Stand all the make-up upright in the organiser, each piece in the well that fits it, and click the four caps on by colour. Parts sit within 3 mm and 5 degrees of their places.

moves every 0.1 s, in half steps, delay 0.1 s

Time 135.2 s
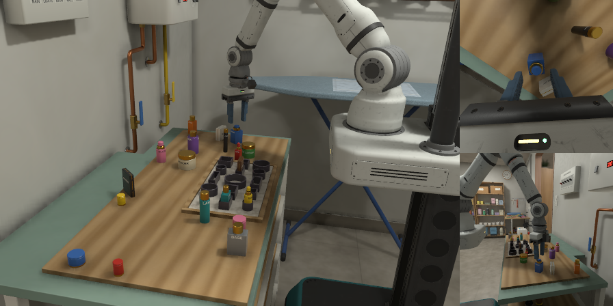C521 R512613612500600500418500443047e550477576

hold
R500514498500500498500
R500530498
R500546500
R500550500
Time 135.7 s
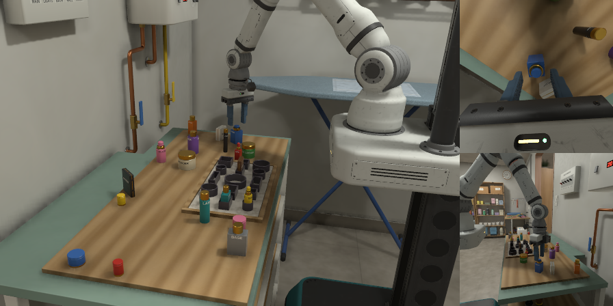C521 R512616612501600500418500443047e549479577

R502544500
R500532500500498500482
R500516500
R500506500
hold
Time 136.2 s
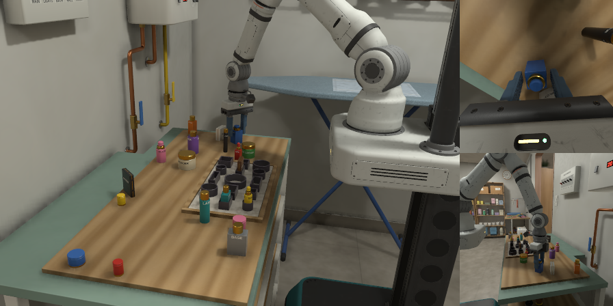C521 R512625612501600500418500443046e545485581

hold
hold
R500486500
R500466498
R498434490
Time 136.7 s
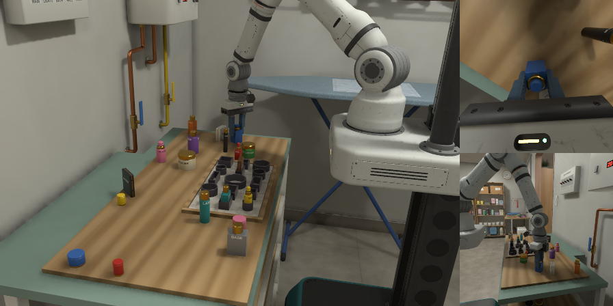C521 R512624612501600500418500443032e545484581

R497412476500498500500
R493408457500486500500
R490422435500472500500
R486442417500464500500
R484460405500462500500
